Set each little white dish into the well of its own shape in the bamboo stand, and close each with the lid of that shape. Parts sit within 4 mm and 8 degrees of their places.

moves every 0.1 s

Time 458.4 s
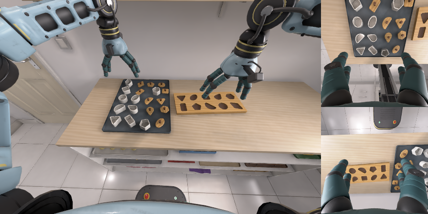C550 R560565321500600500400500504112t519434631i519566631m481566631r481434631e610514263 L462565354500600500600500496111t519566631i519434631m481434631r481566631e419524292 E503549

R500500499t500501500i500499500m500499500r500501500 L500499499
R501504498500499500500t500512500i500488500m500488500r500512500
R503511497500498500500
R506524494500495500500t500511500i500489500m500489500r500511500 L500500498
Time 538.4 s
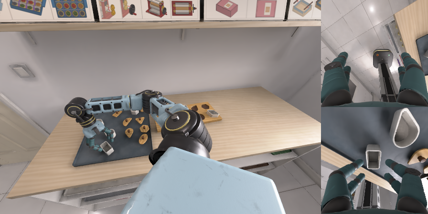C542 R433627319522596483561500579047t519469630i519531631m481531631r481469631e496580344 L373568224500600500533500594111t519566631i519434631m481434631r481566631e420526164 E430542

R499505499500502500500t499498501i500502500m500502500r500498500
R497512499501503500500
R498519499
R499522499
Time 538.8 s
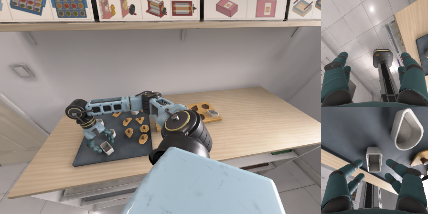C542 R432631319522596483563499578050t518467631i519533631m481533631r481468631e495581344 L373568224500600500533500594111t519566631i519434631m481434631r481566631e420526164 E430542

R500520499
R501514499
hold
R501503500
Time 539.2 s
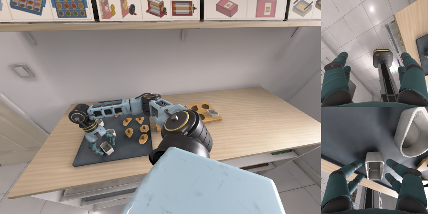C542 R432636319522596483563499578050t518467631i519533631m481533631r481468631e495583343 L373568224500600500533500594111t519566631i519434631m481434631r481566631e420526164 E430542

hold
hold
hold
Rt500506500i500494500m500494500r500506500
Rt500512500i500488500m500488500r500512500
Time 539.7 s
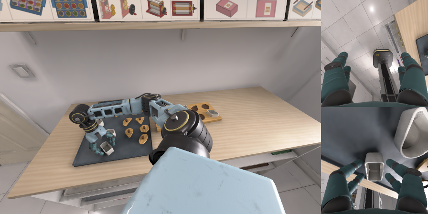C542 R432637319522596483563499578048t518468631i519532631m481532631r481468631e495583343 L373568224500600500533500594111t519566631i519434631m481434631r481566631e420526164 E430542

Rt500512500i500488500m500488500
Rt500503499i500495499m500495499r500505499
Rt500506497i500490497m500490497r500510497
Rt500511496i500482494m500483494r500518494
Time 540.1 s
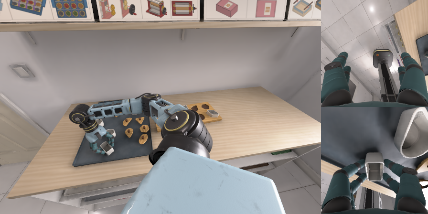C542 R432637319522596483563499578034t518475631i519525631m481525631r481475631e495583343 L373568224500600500533500594111t519566631i519434631m481434631r481566631e420526164 E430542

R501498499t500513496i500480494m500480494r500520494
R501491499m500481494r500519494
R501482499i500481494
R502472500
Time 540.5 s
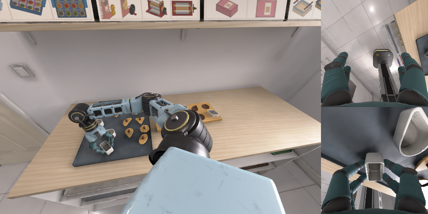C542 R432634319522596483563499578032t518476630i519524631m481524631r481476631e495582343 L373568224500600500533500594111t519566631i519434631m481434631r481566631e420526164 E430542

R505466503500501500500
R514467513499504500500e513481512
R525473524499507500500e527478517
R537482535500511500500
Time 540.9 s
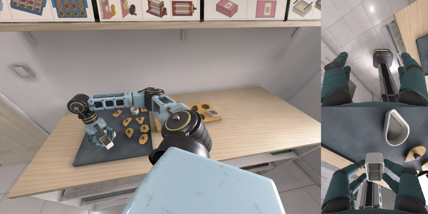C542 R435624323520596482566500575032t518476630i519524631m481524631r481476631e500576347 L373568224500600500533500594111t519566631i519434631m481434631r481566631e420526164 E430542

R546490541500513500500
R552495543500514500500
R555498542500514499500
R557499540500514499500
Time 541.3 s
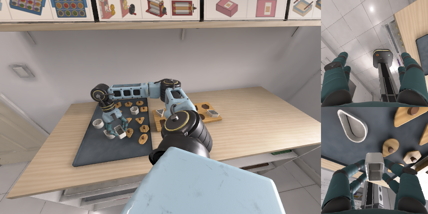C542 R451622337517596479577500564032t518476630i519524631m481524631r481476631e519569352 L373568224500600500533500594111t519566631i519434631m481434631r481566631e420526164 E430542

R558499538500514499500
R560499535500514499500
R561498532500514499500
R563498529500515500500
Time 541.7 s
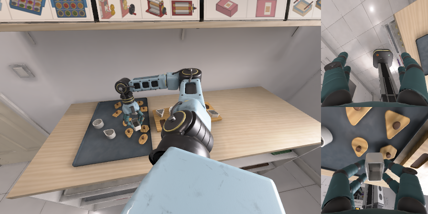C542 R471622350514596476586500550032t518476630i519524631m481524631r481476631e538556351 L373568224500600500533500594111t519566631i519434631m481434631r481566631e420526164 E430542

R564498526500515500500
R565498524500514500500
R564499521500514499500
R561500517500513499500
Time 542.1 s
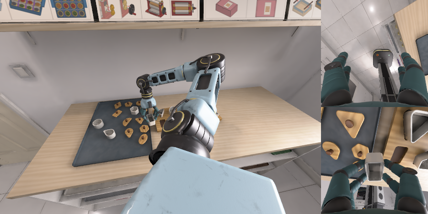C542 R492622358509596474594501535032t518476630i519524631m481524631r481476631e552541344 L373568224500600500533500594111t519566631i519434631m481434631r481566631e420527164 E430542

R555501514500511499500
R542501509501508500500
R529502505501506500500
R516501502
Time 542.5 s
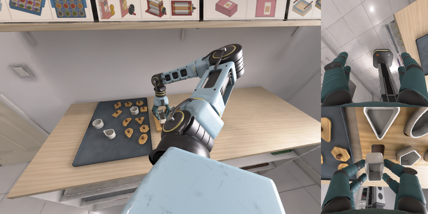C542 R507623363506596474597501524032t518476630i519524631m481524631r481476631e559534337 L373568224500600500533500594111t519566631i519434631m481434631r481566631e419527164 E430542

hold
hold
hold
hold
R500504499500500499500
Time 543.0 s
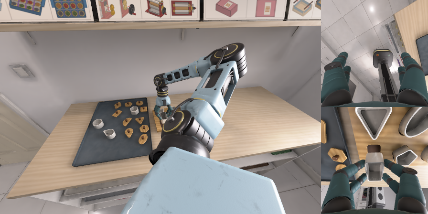C542 R509623363506596474597500523032t518476630i519524631m481524631r481476631e559533336 L373568224500600500533500594111t519566631i519434631m481434631r481566631e420527164 E430542

R500510499500500498500
R500517500
R500521500
R500519499
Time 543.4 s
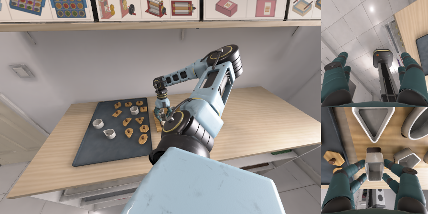C542 R509628363508596473597499523032t518476630i519524631m481524631r481476631e557535339 L373568224500600500533500594111t519566631i519434631m481434631r481566631e420527164 E430542

R500514499
R500511498
R501509499
R501509499
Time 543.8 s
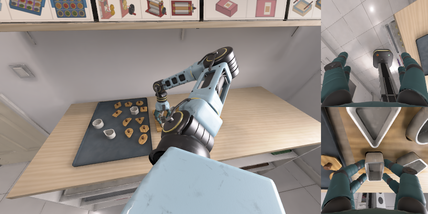C542 R509633363508596473597499523032t518476630i519524631m481524631r481476631e556537340 L373568224500600500533500594111t519566631i519434631m481434631r481566631e420527164 E430542

R501508499
hold
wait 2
Rt500508498i500486496m500486496r500515496
Rt500503500i500495499m500495499r500505499
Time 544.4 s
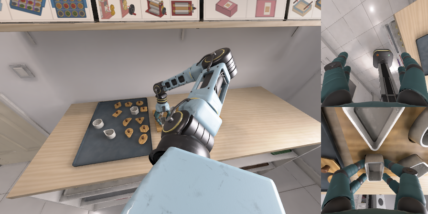C542 R509635364508596473597499523034t518475631i519525631m481525631r481475631e555538341 L373568224500600500533500594111t519566631i519434631m481434631r481566631e420527164 E430542

Rt500499500i500501500m500501500r500499500
Rt500497500i500503500m500503500r500497500
Rt500495500i500505500m500505500r500495500
Rt500494500i500506500m500506500r500493500
Rr500495500
hold
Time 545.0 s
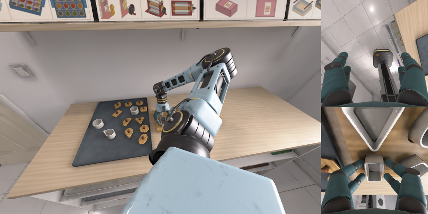C542 R509635363508596473597499523046t518469631i519531631m481531631r481469631e555537341 L373568224500600500533500594111t519566631i519434631m481434631r481566631e420527164 E430542

R500498499
R500491499
R500482499500499500500
R499472498
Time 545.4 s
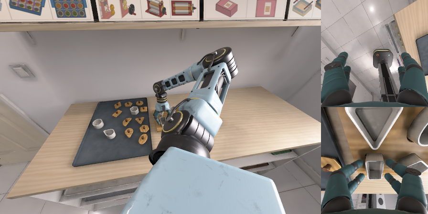C542 R509633363508596474597499523048t518468631i519532631m481532631r481468631e556537340 L373568224500600500533500594111t519566631i519434631m481434631r481566631e420527164 E430542

R494467496500497500500
R479471492502492500500
R462478488504485501500
R447487484505479502500e482520518
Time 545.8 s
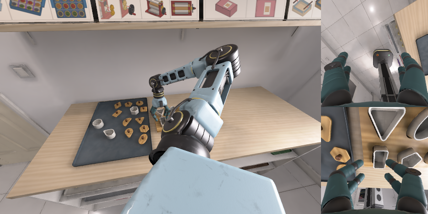C542 R503623362510597476595498531048t518468631i519532631m481532631r481468631e556535340 L373568224500600500533500594111t519566631i519434631m481434631r481566631e419527165 E430542

R438493482505475503500e476530523
R433497480505473504500
R432498479506473505500
R432499479506473505500
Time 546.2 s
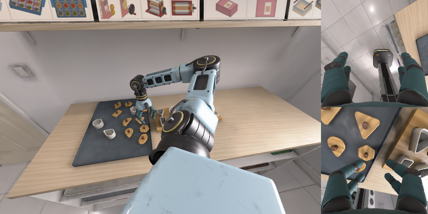C542 R481621356512598486581498558048t518468631i519532631m481532631r481468631e546546348 L373568224500600500533500594111t519566631i519434631m481434631r481566631e420526164 E430542

R432499479505473506500
R431500479504473506500
R432502479504473507500
R432504479504473507500
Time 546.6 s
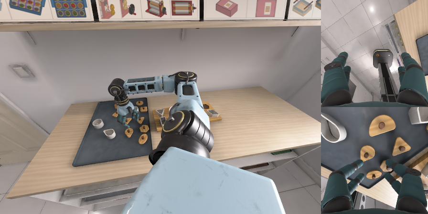C542 R458622349509599494559499581048t518468631i519532631m481532631r481468631e529563353 L373567224500600500533500594111t519566631i519434631m481434631r481566631e420526164 E430542

R433506479504473507500e441536495
R438510481503475507500e445527492
R445513483503477506500
R460515487502483505500
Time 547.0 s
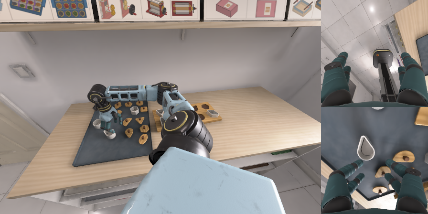C542 R436625343503600499533500594048t518468631i519532631m481532631r481468631e511574351 L373568224500600500533500594111t519566631i519434631m481434631r481566631e420526164 E430542

R474513491502489504500
R487509495501494503500
hold
hold
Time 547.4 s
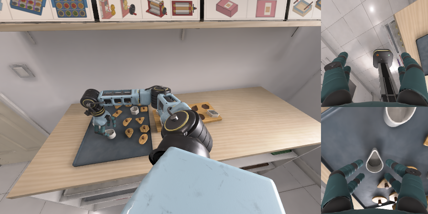C542 R429628341500600500523500597048t518468631i519532631m481532631r481468631e505577349 L373568224500600500533500594111t519566631i519434631m481434631r481566631e420526164 E430542

hold
hold
R502504500500502500500
R503510499500503500500
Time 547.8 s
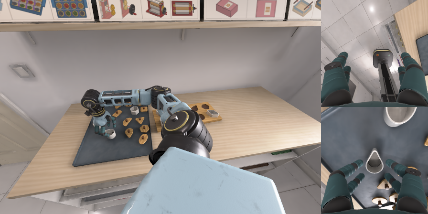C542 R429629341500600500524500597048t518468631i519532631m481532631r481468631e506577349 L373568224500600500533500594111t519566631i519434631m481434631r481566631e420526164 E430542

R503516499
R502518499
R501516499
R501512500
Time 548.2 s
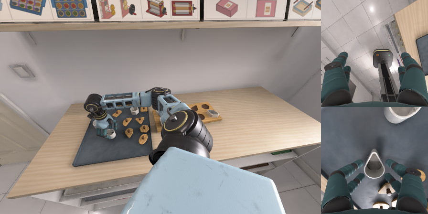C542 R429635341500600500525500597048t518468631i519532631m481532631r481468631e506578348 L373568224500600500533500594111t519566631i519434631m481434631r481566631e420526164 E430542

R501507499
hold
hold
hold
Rt501506500i500494500m500494500r500506500
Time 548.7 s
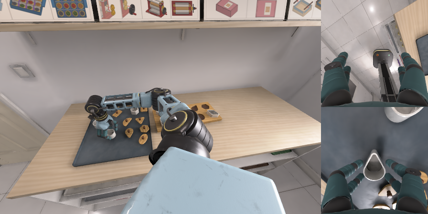C542 R430637341500600500525500597048t518468631i519532631m481532631r481468631e506579348 L373568224500600500533500594111t519566631i519434631m481434631r481566631e420526164 E430542

Rt501512500i500488500m500488500r500512500
Rr500512500
Rt500503499i500495499m500495499r500505499
Rt500505498i500490497m500489497r500510497
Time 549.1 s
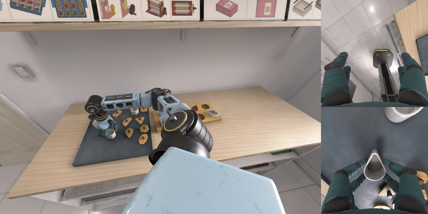C542 R430637341500600500525500597033t519476631i519525631m481525631r481475632e506579348 L373568224500600500533500594111t519566631i519434631m481434631r481566631e420526164 E430542

Rt500510496i500482494m500482494r500517494
R501498499t500511497i500482494m500482494r500518494
R501491499
R501482499
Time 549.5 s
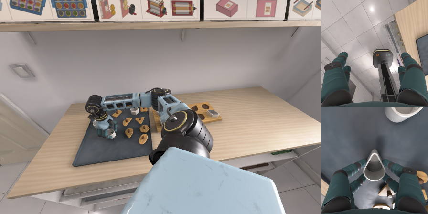C542 R430636341500600500525500597031t519477630i519524631m481523631r481476631e506579348 L373568224500600500533500594111t519566631i519434631m481434631r481566631e420526164 E430542

R502471500t499510497
R506465502500502500500
R519467507500507500500
R534473512500512500500
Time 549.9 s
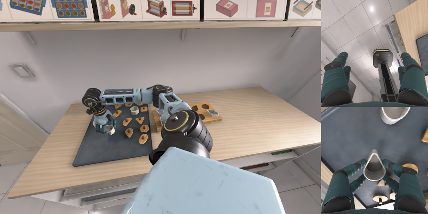C542 R432626342500600500528500596031t519477630i519524631m481523631r481476631e508575350 L373568224500600500533500594111t519566631i519434631m481434631r481566631e420526164 E430542

R550483518500518500500
R559490522500521500500
R564495524500523499500
R565497525500523499500
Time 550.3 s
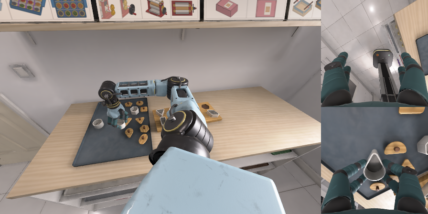C542 R449622349499600501548500588031t519477630i519524631m481523631r481476631e526565353 L373568224500600500533500594111t519566631i519434631m481434631r481566631e420526164 E430542

R565499525499524499500
R565499525499524499500
R566499524499524500500
R566498524500523500500
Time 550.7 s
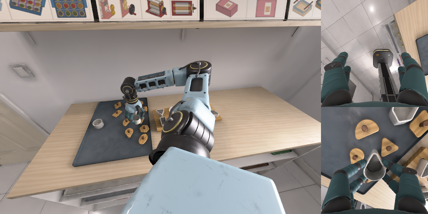C542 R471622358499600500570500571031t519477630i519524631m481523631r481476631e545547349 L373568224500600500533500594111t519566631i519434631m481434631r481566631e420526164 E430542

R566498524500523500500e536459473
R565498524500523499500
R565499525500524499500
R565499525500524499500
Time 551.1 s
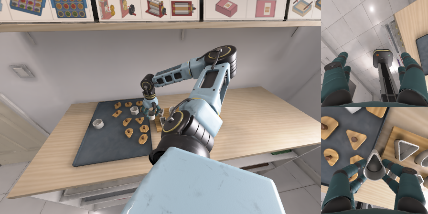C542 R492622367499600500587501549031t519477630i519524631m481523631r481476631e556534339 L373568224500600500533500594111t519566631i519434631m481434631r481566631e420527164 E430542

R565499525500523499500
R565498524500523500500
R564498524501523500500
R564498524501523499500
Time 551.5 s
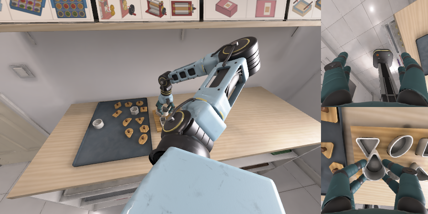C542 R514622376499600500597501524031t519477630i519524631m481523631r481476631e563528331 L373568224500600500533500594111t519566631i519434631m481434631r481566631e420527164 E430542

R565499524500523499500e513499485
R565499524500523499500
R565499524500523499500
R565499523501523499500
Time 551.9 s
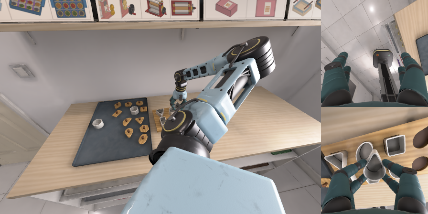C542 R536622384499600500600501497031t519477630i519524631m481523631r481476631e567528326 L373568224500600500533500594111t519566631i519434631m481434631r481566631e419527164 E430542

R565499523501523499500
R564499523501523499500
R560499522500522499500
R553500520500519499500
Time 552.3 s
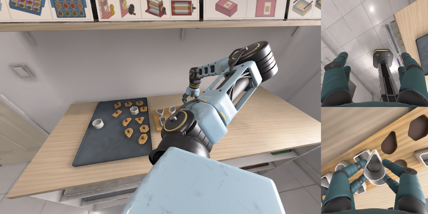C542 R557622393499600500595501470031t519477630i519524631m481523631r481476631e569531326 L373567224500600500533500594111t519566631i519434631m481434631r481566631e419527164 E430542

R540502515500514499500
R527503510501509499500
R514502504501505499500
hold
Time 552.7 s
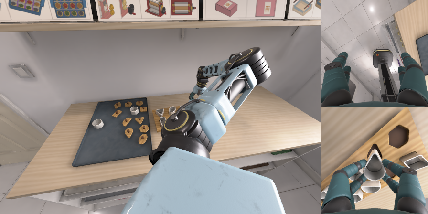C542 R568623397500600500590500457031t519477630i519524631m481523631r481476631e569534328 L373567224500600500533500594111t519566631i519434631m481434631r481566631e419527164 E430542

hold
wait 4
R500499499
hold
hold
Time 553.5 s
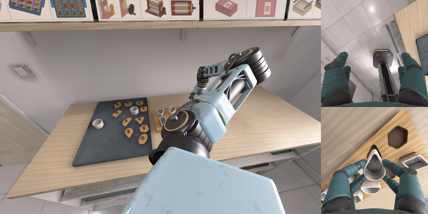C542 R568623397500600500590500457031t519477630i519524631m481523631r481476631e569534328 L373568224500600500533500594111t519566631i519434631m481434631r481566631e419527164 E430542

R500505500
R501510502500499500500
R501517502499499500500
R501520502499499499500
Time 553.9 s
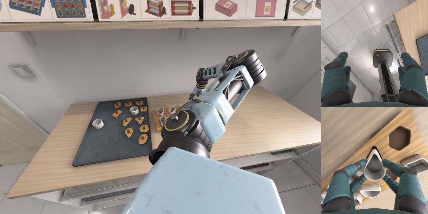C542 R568627398500600499590499457031t519477630i519524631m481523631r481476631e568536330 L373568224500600500533500594111t519566631i519434631m481434631r481566631e419527164 E430542

R500518501
R501514500
R501511498
R501510498
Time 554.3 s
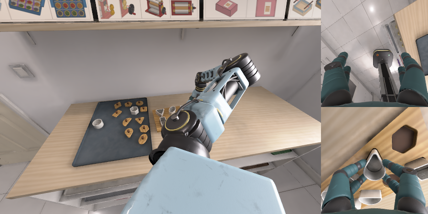C542 R568632398501600499591499458031t519477630i519524631m481523631r481476631e567539332 L373568224500600500533500594111t519566631i519434631m481434631r481566631e419527164 E430542

R501509499
R500508499
hold
hold
